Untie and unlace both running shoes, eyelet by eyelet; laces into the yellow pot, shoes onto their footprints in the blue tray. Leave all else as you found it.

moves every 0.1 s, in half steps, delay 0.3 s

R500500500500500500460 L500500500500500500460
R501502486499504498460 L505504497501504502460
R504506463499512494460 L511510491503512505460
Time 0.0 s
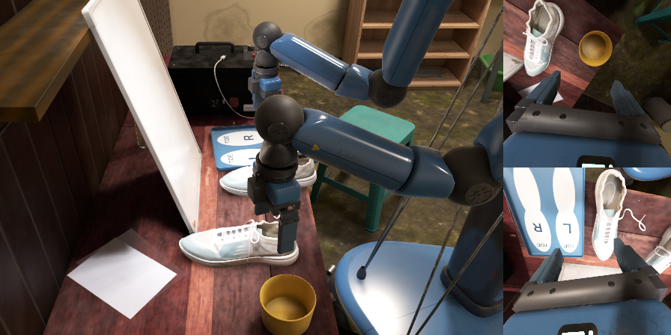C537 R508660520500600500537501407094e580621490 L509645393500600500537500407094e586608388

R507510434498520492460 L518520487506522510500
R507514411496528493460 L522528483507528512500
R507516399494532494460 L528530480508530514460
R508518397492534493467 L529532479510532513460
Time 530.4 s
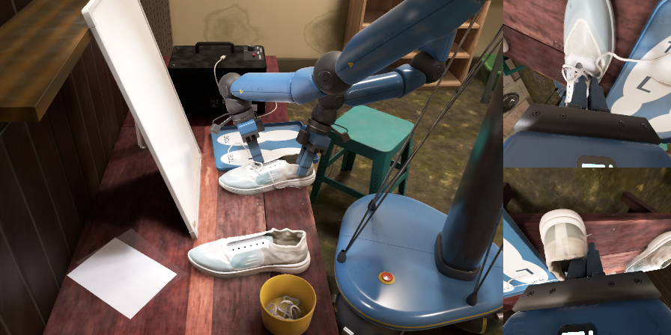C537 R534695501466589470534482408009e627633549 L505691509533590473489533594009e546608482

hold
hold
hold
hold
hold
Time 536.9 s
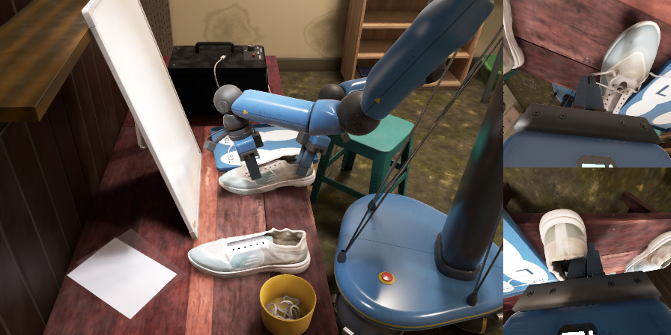C537 R534695501466589470534482408009e627633549 L503687485530595489484517597002e559623462

L500500500500500500517
hold
hold
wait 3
L502496499
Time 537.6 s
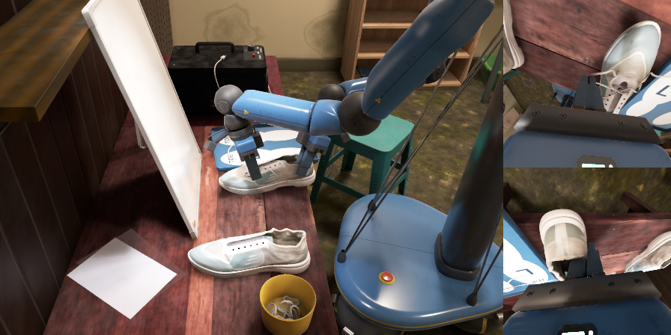C537 R534695501466589470534482408009e627633549 L503687485530595489484517597014e559623462

L508484498501500504500
L514472504501502510500
L519468515503502516500
L523476535501502516500
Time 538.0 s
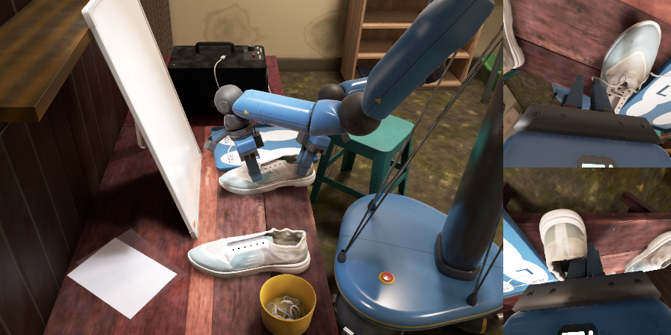C537 R534695501466589470534482408008e627633549 L503686485530595489484516597019e561624461

L522492562496502507500
L522506581490502495500
L518510584486504487500
L515508573486504487500
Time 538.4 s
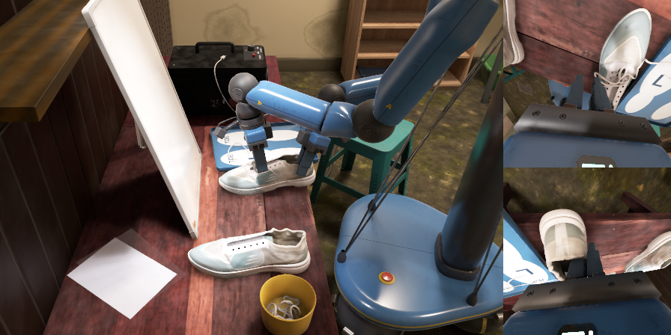C537 R534695501466589470534482408009e627633549 L508680491519598489483514598019e568626462

L513504550488502489500
L508502527491500492500
L501500510
L499500502
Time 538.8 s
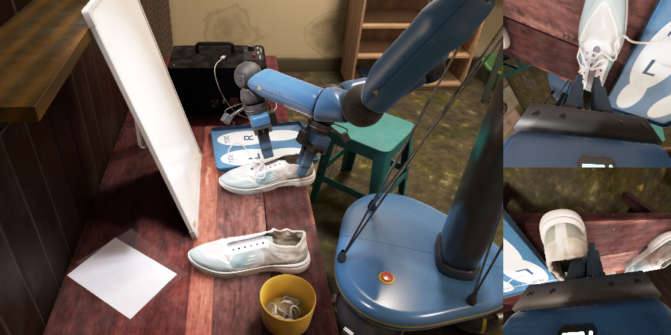C537 R534695501466589470534482408009e627633549 L512682508526594478488525596019e560620474

hold
L500500500
L500506500499500498491
L498518501496500495500
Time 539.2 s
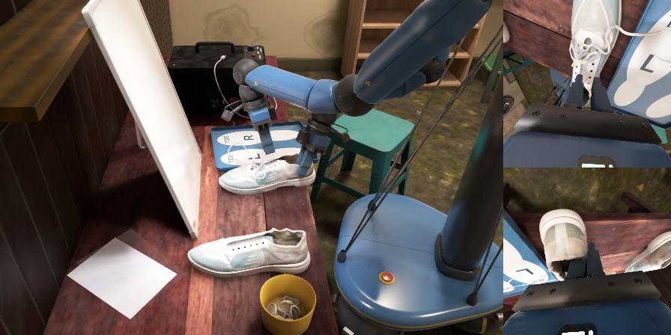C537 R534695501466589470534482408009e627633549 L512682510529593476488528595019e559619476

L496528499496500493500
L491530498496500495500
L487526498497500497500
L480516495498500499500
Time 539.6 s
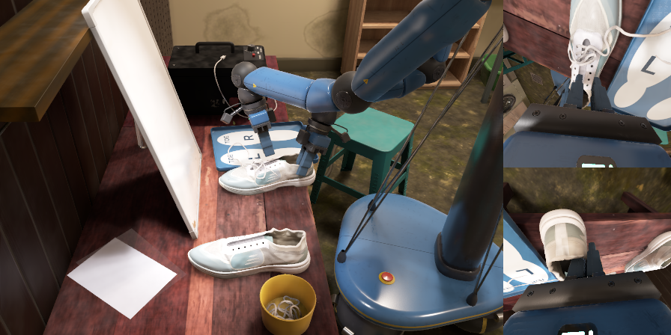C537 R534695501466589470534482408009e627633549 L512687510532591474489531594014e556616478

L474510495
L474506495
L480506495
L489506499
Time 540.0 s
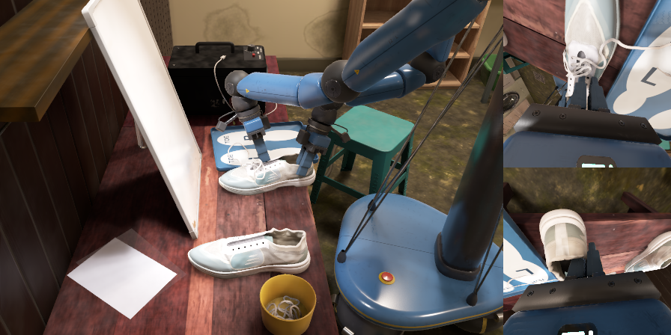C537 R534695501466589470534482408009e627633549 L508690509534590472490533594010e549611481

L496504499
hold
hold
hold
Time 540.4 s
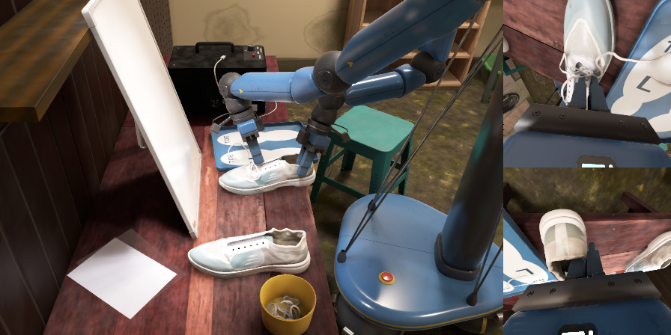C537 R534695501466589470534482408009e627633549 L505691509533590472490533594010e546608483

hold
L500504500501500502490
hold
hold
hold
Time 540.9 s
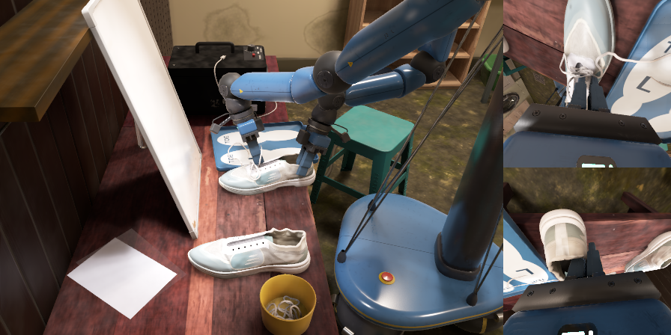C537 R534695501466589470534482408009e627633549 L505691509533590473489532594010e546608482

hold
hold
L502490499502500499500
L502466501
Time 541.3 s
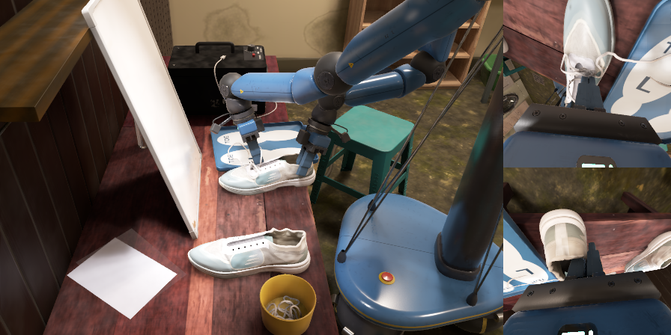C537 R534695501466589470534482408009e627633549 L505691509533590473489532594001e547608482

L499446511509498504500
L492432521520496511500
L486426525528496517500
L485430527530496518500
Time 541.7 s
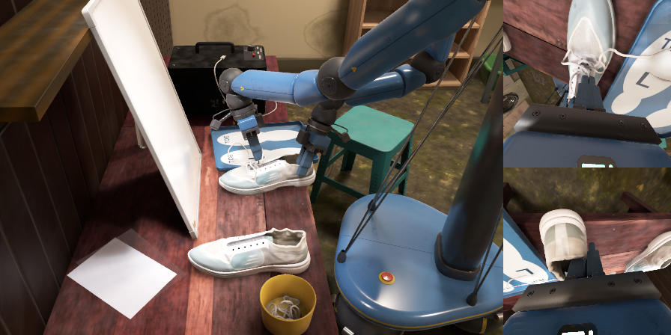C537 R534695501466589470534482408009e627633549 L505683511531593478488527596001e550613479

L485432527530494518500
L483428528532494518500
L482422530532496518500
L481416535532496516500
